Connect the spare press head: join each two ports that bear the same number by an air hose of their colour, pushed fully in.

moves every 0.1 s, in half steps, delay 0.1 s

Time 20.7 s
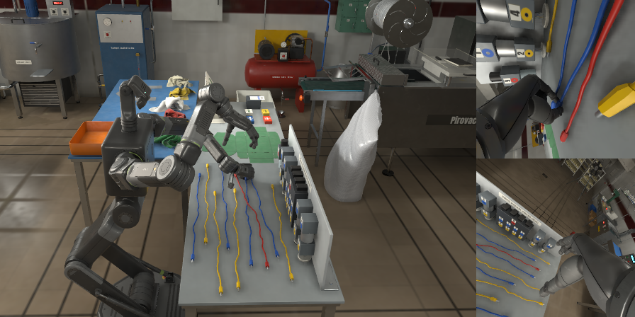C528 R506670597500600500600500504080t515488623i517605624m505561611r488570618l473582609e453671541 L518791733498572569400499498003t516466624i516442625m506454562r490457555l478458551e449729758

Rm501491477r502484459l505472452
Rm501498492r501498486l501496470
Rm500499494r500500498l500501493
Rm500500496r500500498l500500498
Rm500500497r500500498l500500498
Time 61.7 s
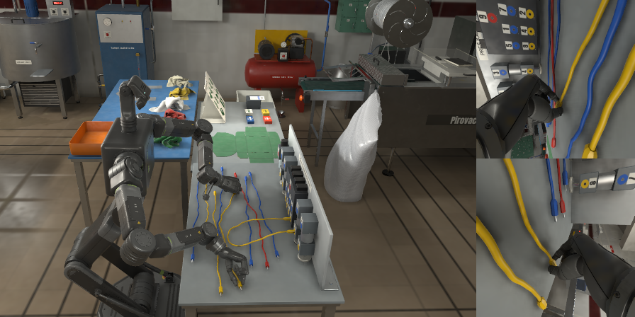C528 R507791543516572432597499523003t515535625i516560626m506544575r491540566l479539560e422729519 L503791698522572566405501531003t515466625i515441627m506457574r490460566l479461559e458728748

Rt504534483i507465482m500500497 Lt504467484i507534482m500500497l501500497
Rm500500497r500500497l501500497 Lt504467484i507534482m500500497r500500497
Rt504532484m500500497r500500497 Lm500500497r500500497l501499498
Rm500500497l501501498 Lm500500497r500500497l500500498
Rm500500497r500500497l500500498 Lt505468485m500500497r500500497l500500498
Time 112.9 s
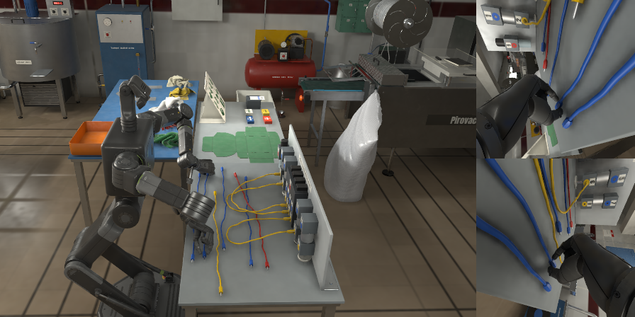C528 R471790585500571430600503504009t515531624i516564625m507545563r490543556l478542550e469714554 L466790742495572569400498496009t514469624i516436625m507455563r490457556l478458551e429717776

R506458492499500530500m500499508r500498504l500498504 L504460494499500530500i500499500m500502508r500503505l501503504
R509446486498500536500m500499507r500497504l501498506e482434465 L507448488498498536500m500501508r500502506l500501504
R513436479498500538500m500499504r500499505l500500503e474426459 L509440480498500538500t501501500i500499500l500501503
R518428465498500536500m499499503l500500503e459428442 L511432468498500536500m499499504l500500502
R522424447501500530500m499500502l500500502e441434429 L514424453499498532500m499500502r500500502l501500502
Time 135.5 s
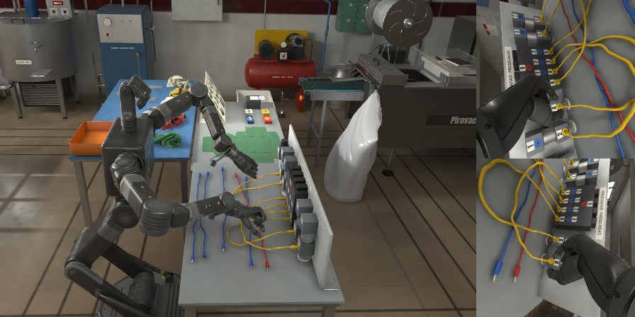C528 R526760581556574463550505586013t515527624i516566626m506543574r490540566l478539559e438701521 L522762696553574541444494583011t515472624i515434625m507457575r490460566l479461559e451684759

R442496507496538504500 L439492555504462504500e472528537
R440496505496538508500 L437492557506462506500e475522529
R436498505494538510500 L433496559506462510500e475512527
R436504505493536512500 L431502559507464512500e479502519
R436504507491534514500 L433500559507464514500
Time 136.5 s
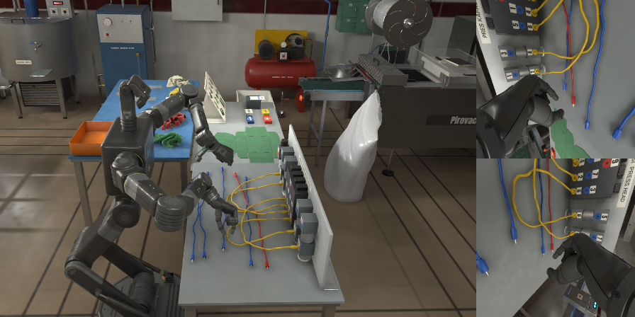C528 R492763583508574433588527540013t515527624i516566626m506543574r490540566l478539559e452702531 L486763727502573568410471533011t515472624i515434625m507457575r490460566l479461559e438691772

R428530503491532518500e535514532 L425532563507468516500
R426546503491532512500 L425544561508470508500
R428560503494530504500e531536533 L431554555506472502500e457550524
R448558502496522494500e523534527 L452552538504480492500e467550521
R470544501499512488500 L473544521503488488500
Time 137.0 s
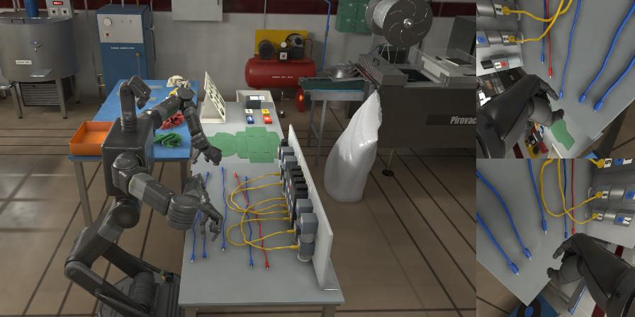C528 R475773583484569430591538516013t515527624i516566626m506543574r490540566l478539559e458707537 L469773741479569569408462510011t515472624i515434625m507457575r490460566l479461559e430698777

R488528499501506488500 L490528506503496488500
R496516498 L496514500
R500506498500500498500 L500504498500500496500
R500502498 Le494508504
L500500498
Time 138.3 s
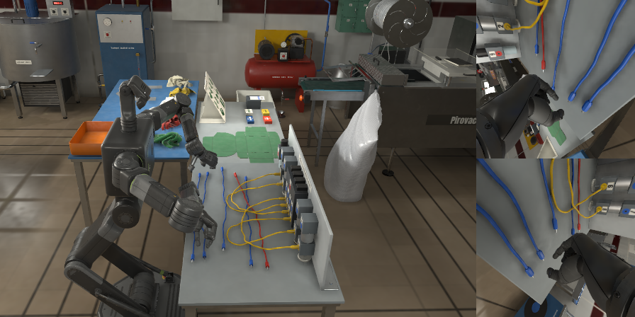C528 R471780583485570430594531511013t515527624i516566626m506543574r490540566l478539559e460712540 L466780743481570569405469504011t515472624i515434625m507457575r490460566l479461559e427704779

R502500498
hold
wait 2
R498504500500500494500 L498504500500500494500
R498508500501500486500 L498508498501500488500
R498516500501500478500 L496516498501500480500
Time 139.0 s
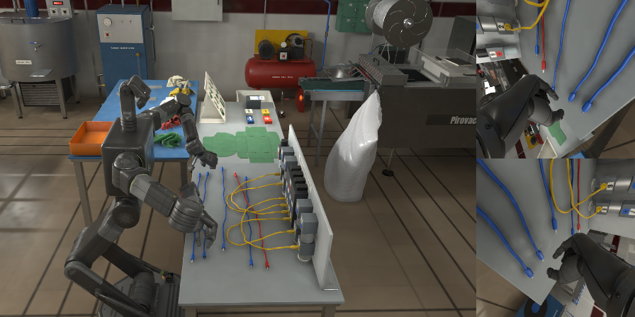C528 R472780583486570430595530510013t515527624i516566626m506543574r490540566l478539559e460712540 L466780743481570569405470504011t515472624i515434625m507457575r490460566l479461559e428705778

R498522498501500474500 L496522498501500474500e488534505
R496528500501500470500 L494530500501500470500e486544503
R496530500501500470500 L494532500501500470500e488542503
R496532502501500476500 L496530500501500476500e496534498
R498528500501500484500 L498528498499502482500e496528496
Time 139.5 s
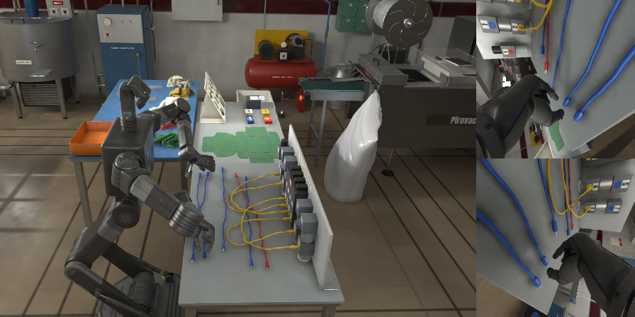C528 R472786583502572431599508511013t515528624i516566626m506543574r490540566l478539559e460719542 L465786743497572570400491504011t515472624i515434625m507457575r490460566l479461559e426713779

R500522500500500490500 L500522498e498520496
R500514498 L498514498500500496500
R498508498 L500506500
hold
hold
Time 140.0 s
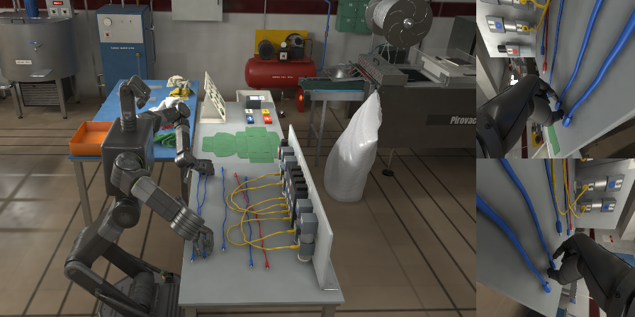C528 R472791583508572431599499510012t515528624i515566626m506543574r490540566l478539559e461724544 L465791743503572569400500504011t515472624i515434625m507457575r490460566l479461559e425717778

Rt500503500i499497500 Lt501498500i500502500
Rt500505500i500495500 Lt500496500i500504500
Ri500494500
Rt501505500i501494500 Lt500496500i500505500
Rt501504500i501493500 Lt501496500i501505500
Rt500504500i501492499 Lt501496500i501505500
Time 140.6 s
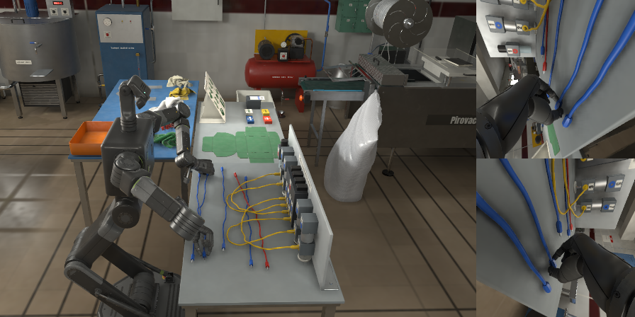C528 R472791583508572431599499510006t515532624i515563626m506543574r490540566l478539559e461724544 L466791743503572569400500504006t514468624i515437626m507457575r490460566l479461559e425717778

Rt501500500i501494499 Lt500496500i501506500
Rt502512496i503485495m500500499r500500499 Lt500499500i500503499
Rt503525490i505474488m500500497r500500497l501500498 Lt501488496i502515495m500500498r500500499l500500499
Rt504534484i507466482 Lt503476490i505526488m500500497r500500497l501500497
Rt504532484m500500497r500500497l501501497 Lt505468484i507533483
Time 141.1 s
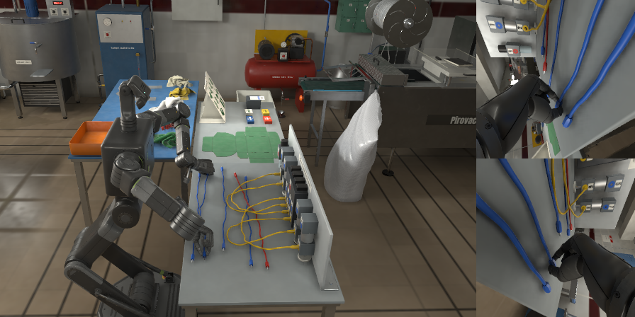C528 R472791583508572431599499510002t515535624i516559626m506543573r490540565l478539559e461724544 L466791743503572569400500504003t515466625i515440626m507457574r490460566l479461559e425717778

Rt504533484m500500497r500500497 Lt504469485m500500497r500500497
Rm500500497r500500497l500500498 Li507533483m500500497r500500497l501500498
Rm500500497r500500497l500500498 Lm500500497l500500498
Lm500500497r500500497l500500498
Rm500500497r500501497l500501498 Lm500500497r500500497l500500498
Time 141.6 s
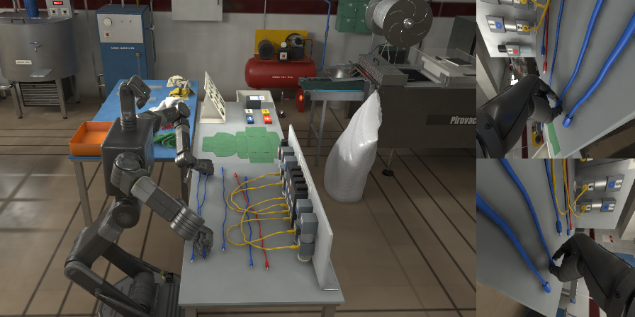C528 R472791583508572431599499510001t515536624i516558626m506544568r490540560l479540555e461724544 L466791743503572570400500504000t515464624i516441626m507456569r490460561l479461555e425717778

R500494500500500504500 L500494498500500506500
R502480502499500512500 L502480496499500514500m500500497r500499497l500499498
R508460504499498522500t504529487i506470485m500500497r499501498l500501498 L508458494499502522500t504473487i506530485m500500497l500499498
R514442509499496532500t503522492i504477491e505442486 L514440491499504532500t503480492i504523490
R523432515500492536500t503515495i503484494m500500497l500501498e505432488 L523424485498510536500t502487496i503516494m500500497r500499498l500499498
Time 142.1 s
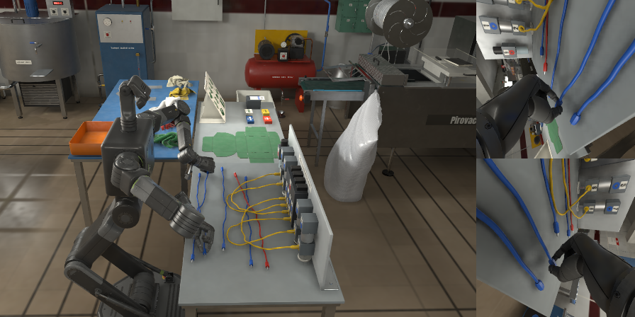C528 R472786584501572431599510511001t515535624i516558626m506544565r490541557l478541552e461721543 L466786742496572569401489505000t515464624i516441626m507456565r490459557l479460552e425715779

R537422524500484536500t502515495m500501498r500501499e504428492 L537414478496516536500m500499498
R553422530503476528500r500502499e502434496 L551408472497522528500t503487496i499517494r499499499l500499499
R566428539505468516500e502442496 L564410467495528516500t504485495i501516494r499498500l500499500
R572442541508464502500t503520493i503480492e500456498 L570420465494532504500t504481493i502519493
R574454539508464490500t503523491i503477490e498470498 L576430465492536494500t504483494i503517494
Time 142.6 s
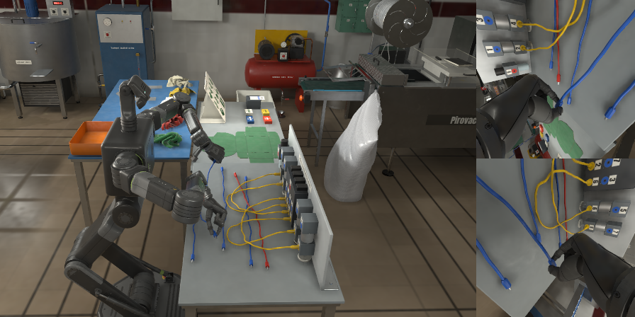C528 R486767593500573432589531533002t515535624i517559626m506545562r490543555l478542551e462702541 L480763735494573568409468526002t515465624i516441626m507455563r490457556l478458551e429701778

R570466537511464484500t504526489i504474488e494480496 L576440467491536486500t503480492i504520492
R566474535511464480500t504529487i502471485 L571448469491534482500t503477491i504524490
R565480533511464480500t506531486i502468483 L567454469489534479500t503474489i504527487
R565482533511464482500t507532484i505467482 L567460469489536479500t504471487i503530484
R563484535511464484500 L567464469491536482500t505469485i503533482
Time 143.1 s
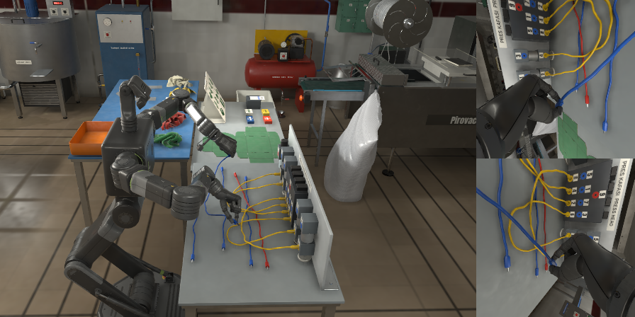C528 R505761603530576443578515561001t513536624i517558626m506545562r490543555l478542551e460699540 L500751727525577559418484555001t514464624i517441626m507455563r490457556l478458551e428698778

R562486537511464486500t508532484 L566468467493538486500t506468485i505532483
R562488537509462488500 L566472465493538488500e508490496
R560492537508460490500 L564476465492540490500
R558494539508460492500e500494500 L562480465492540492500
R554496538508460494500 L558484463492540494500
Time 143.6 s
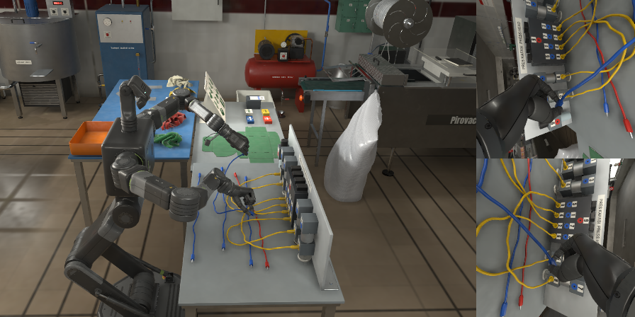C528 R520758612551576460557505582001t516536624i516559626m506545562r490543555l478542551e459700539 L516745719548576544437494578001t515464624i517442626m507455563r490457556l478458551e430697777

R552498540506460498500 L556490462494540498500
R548504540504460500500 L554496462496542500500
R550506540502458500500 L554498462496542500500
R552506540502458502500t501532485 L556502462498542500500
R549506534502464502500e530454549 L554506466498536500500
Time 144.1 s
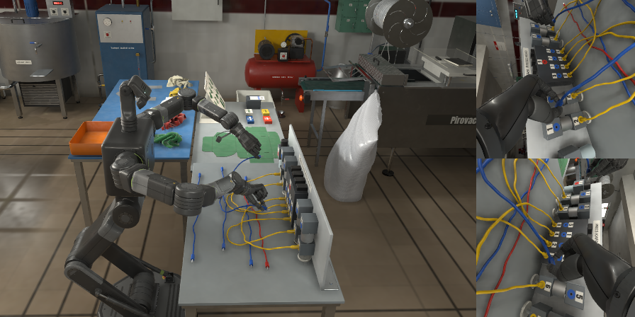C528 R535759623562577483525501597001t519536624i516558626m506545562r490543555l478542551e462697543 L531744708560577521468499595001t515464624i517442626m507455563r490457556l478458551e437695773

R543506526502474500500e528458551 L545506474498528500500t507468484e529504479
R537508520502480500500e524474545 L537506482498520500500e533518475
R533510518502482500500t500529487i506470485e523502533 L535510484500518500500t507471487i505529486e531526475
R537504518502484498500t499521491i504477490m500501499e519536523 L537508484500518500500t505478491i503522490m500499499r500500499l500500499
R539516516500486500500t498515495i503484494 L541514486500516500500t504486495i502515494
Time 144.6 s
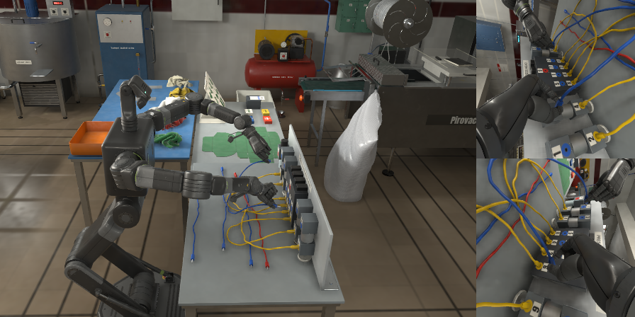C528 R546761630564577497504500600001t518535624i516558626m506545562r490543555l478542551e469690554 L543746702563577507489500599001t516464624i516441626m507455563r490457556l478458551e447698766

R542522512500488502500t498517494i503482493 L545518488500512500500
R534516506502490500500t499520492i503479491m500500501 L534514492l501500500
R518510503t501525490i504476489m500499501 L518510497500502500500
R506502500t501524491i504477490 L506502498
Rt500516495i503484494 Lt500485495m500501501l500500501
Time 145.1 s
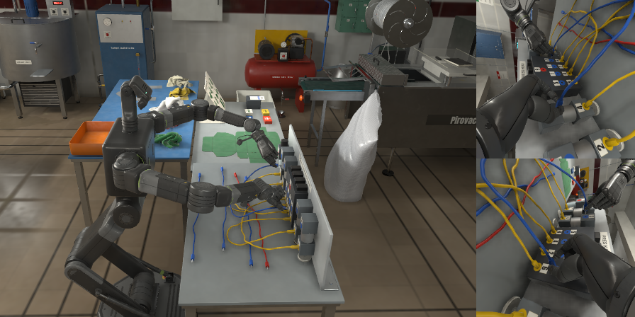C528 R554766633563577503496499600002t516535624i517558626m507545562r490543555l478542551e472705557 L552750700563578502496500600002t518465624i516441626m507454562r490457555l478458550e454704759

hold
Rt502516495 L500498500
Rt503517494 L500498500
hold
hold
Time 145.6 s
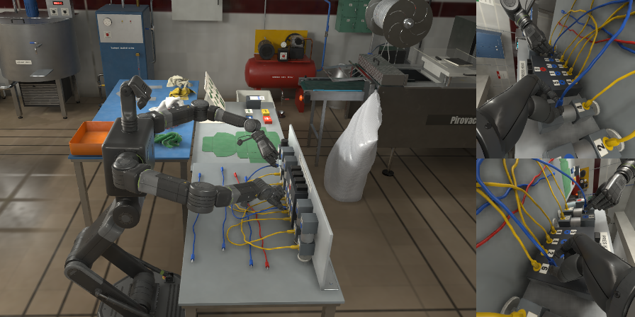C528 R554766633563577503496500600003t515534624i516558626m506545562r490543555l478542551e472705557 L552750700563578502496500600002t518465624i516441625m507455563r490457555l478458551e454704758

hold
hold
R496496498 L496496500
hold
Lt499485495
hold
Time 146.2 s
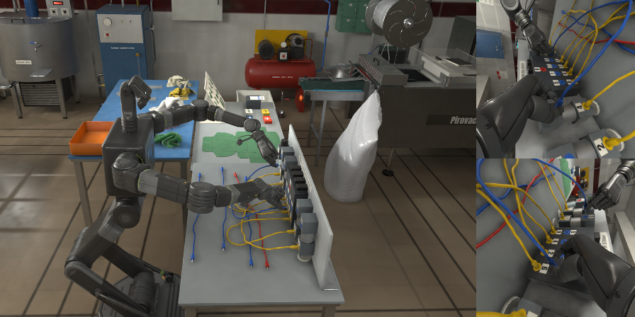C528 R554766632563577503496500600003t515534624i516558626m506545562r490543555l478542551e472705557 L552750700563578502496500600002t518465624i516441625m507455563r490457555l478458551e454704759

hold
hold
hold
hold
R504502502498506500500 L506498498500506500500
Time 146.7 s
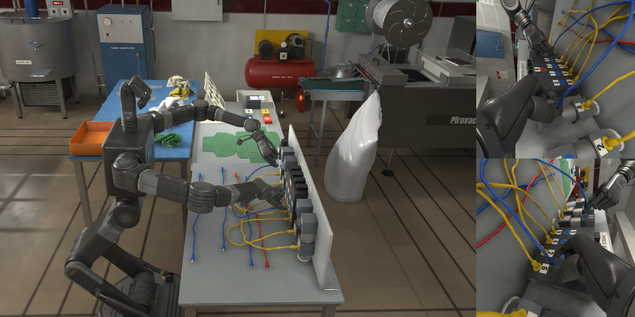C528 R554766632563577503496500600003t515534624i516558626m506545562r490543555l478542551e472705557 L552750700563578502496500600002t516465624i516441625m507455563r490457555l478458551e454704759

R512504505500512500500 L514500499500510500500
R514502505500510498500t504517494i502485494 L516500499
R512500503 L512500499
R510498498 L510496498
R508496498 L508496498
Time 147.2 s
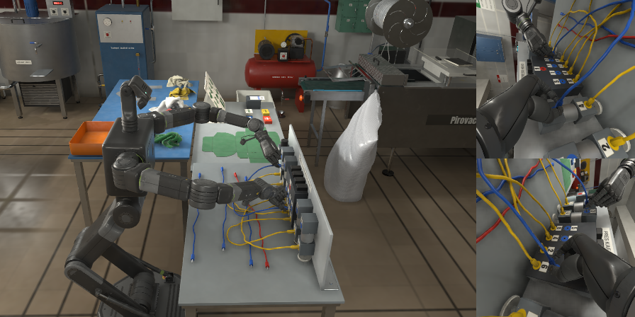C528 R558767633564577499502500600002t517535624i516559626m507545562r490543555l478542551e473704560 L555750700563578500500500600002t516465624i516441625m507455563r490457555l478458551e457706755

R510496496500498500500 L510496500500504498500
R516496497500496500500t501519493i503481493 L512498501
R518500495500496500500t501523491i504477491 L516498501500504498500t501481493i503518493
R518498493502498498500t501526489i505474489 L518498501t501478491i503521491
R516498493t501528487i506471486 Lt501475489i504524489
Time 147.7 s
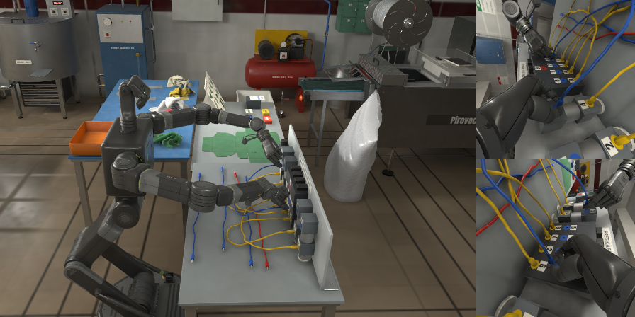C528 R559766633564577500499500600002t518535624i517559626m507545562r490543555l478542551e474707562 L557750701563577498503500600002t517465624i516441625m507455563r490457555l478458551e458708753

Rt502531485i505468483 L510500500t501472487i505527487
R508498494t502532485i506467483 Lt501470486i506530485
Lt501469485i507532483
Li506532483
R504498496t500517494i502482493 L504498500500500500500t500484494i503517493
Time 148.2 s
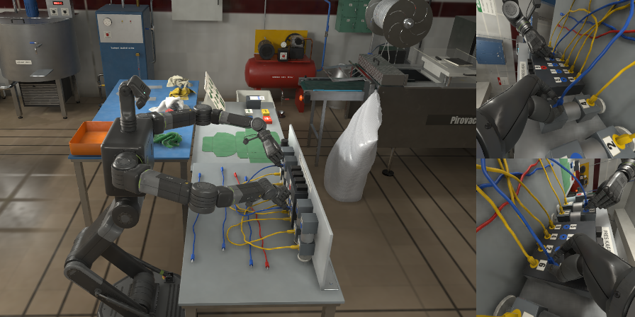C528 R560766633564577501499499600001t518536624i516558626m507545562r490543555l478542551e474709562 L558750701563577497504500600001t518464624i516441625m507455563r490457555l478458551e459708752

R500498498500500500500t500500499i499500500 L498498498t501500500i501500500
R498498500t500499500i500501500 L496498498t500501500i500499500
Rt500499500i500502500 Lt500501500i500499500
Rt500499500i500502500 Lt500501500i500498500
Rt500498500i500502500 Lt500502500i500497500
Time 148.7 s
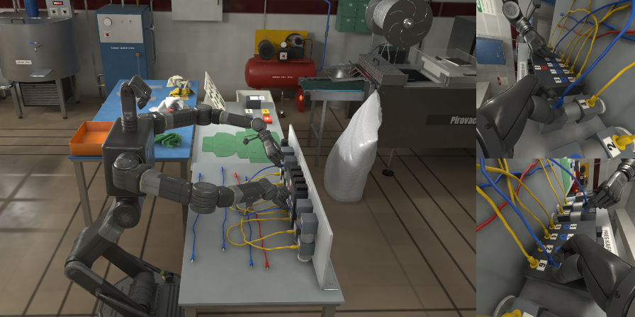C528 R560767633564577501499499600006t518533624i516561626m507545562r490543555l478542551e474708562 L558750700563578497504500600005t518467624i516439626m507455563r490457555l478458551e459708753

Rt499496500i500504500m500499504r500498504l500498503
Rt498496500l500499503 Lt499502500
Rt498498500i500502499m500499508r500498507l501497504 Lm500501502r500501501l500501501
Rm500500505l501499505 Lt498501500i499500500m500501506r500503503l500500503
R494498500l500500503 L494498500t498501500m500502507r500501505l500501504e500492500
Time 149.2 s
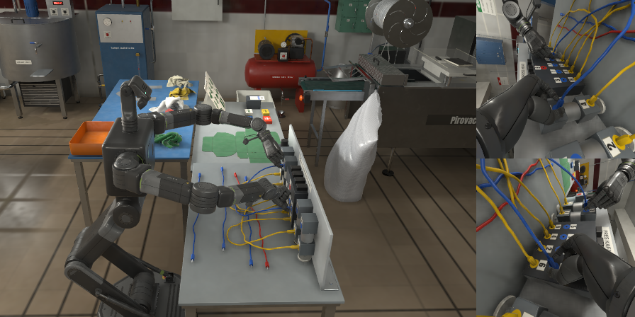C528 R560766633564577501499499600010t516529624i516564625m507543569r490541562l479539555e474708562 L558750700563577497504500600008t517469624i516436626m507456565r490458557l477459552e459708753

R480500499i499500500m500500502r500500502l500500503 L480502497500496498500t498501500i499500500m499500508r500501504l501502506
R464504500498498498500t499502500i499499500m500500504r500500503l500499503e493478484 L466504496500492496500t499500500i500502500m499500507r500501508l501502506
R462504500498496496500t500503499l501499502e495482484 L462506496500490496500t499499500i500501500m499500502r500501503l501501503
R472502501500496496500t500509498i501492498m500500501r500499500l501500500e495488488 L470502497500490496500m500500502r500500502l501500502
R486502499t500501500i500499500m500500501r500500501l501500500e498502494 L484502497r500500502l501500501
